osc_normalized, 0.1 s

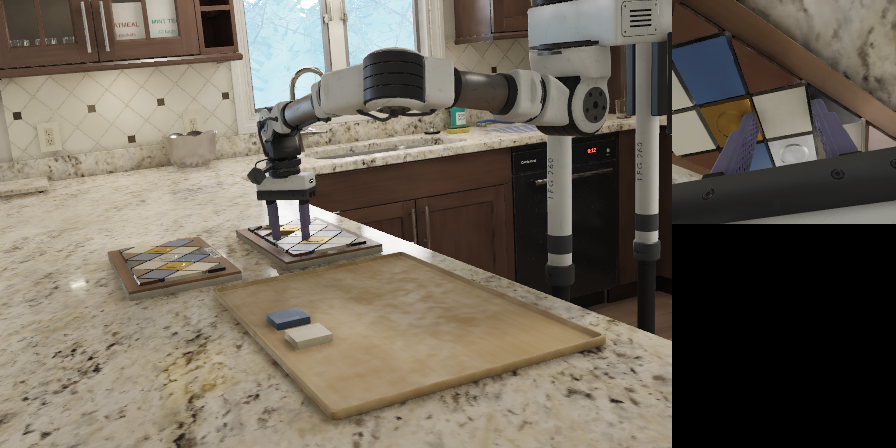R 634 -366 36, 0 0 -100, 64 -77 0, 54. Base. Camera 1201 925 348, -45 -87 -21, -88 48 -9

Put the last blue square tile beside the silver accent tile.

[0.000, 0.000, 0.013, 0.000, 0.000, 0.000, -0.16, 0.000, 0.000, 0.000]
